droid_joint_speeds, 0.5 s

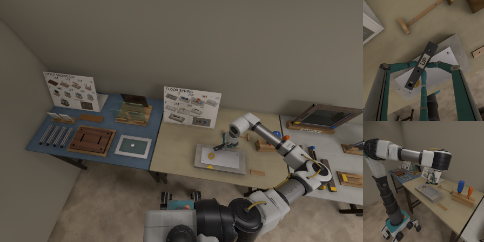R joints 63 68 -75 106 -103 83 19, 442 -314 123, 0 0 -100, -95 -31 0, 23, tips 0 -26 200, 13 7 198, -11 8 198. Torso joints 430. Base. Camera 49 -12 1159, 50 0 -87, -1 -100 -1

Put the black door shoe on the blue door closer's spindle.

[-0.13, 0.05, 0.00, 0.30, -0.11, -0.03, 0.99, 0.95, 0.000, 0.000, 0.000, 0.000, 0.000, 0.000, 0.000, 0.000, 0.000, 0.000, 0.000, 0.000, 0.000]
